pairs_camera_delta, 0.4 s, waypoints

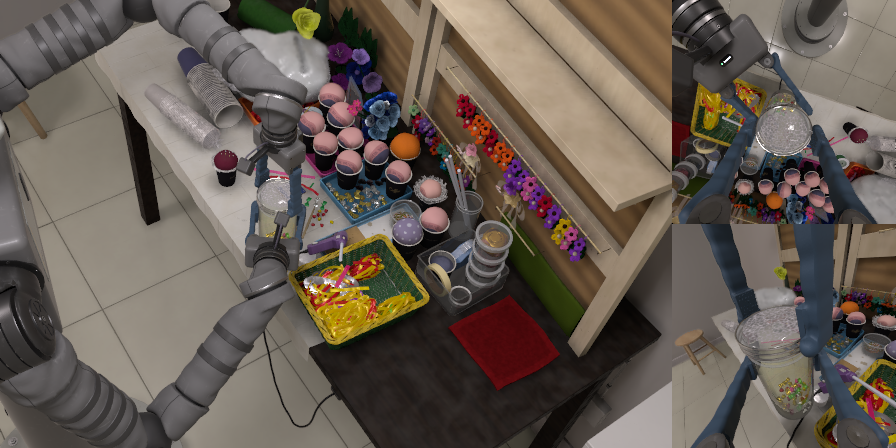R -116 -23 1636, 2 -56 83, 100 8 3, 77. L -112 -59 1579, -7 61 79, -68 -61 41, 82. Camera 2234, 7 -61 -79

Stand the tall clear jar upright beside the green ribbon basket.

R: position x=-1 y=+0 z=+0 rotation rx=+0.2 ry=-0.9 rz=-1.3 grip=-9 | L: position x=+0 y=+1 z=+1 rotation rx=-0.1 ry=+1.1 rz=+1.9 grip=+18
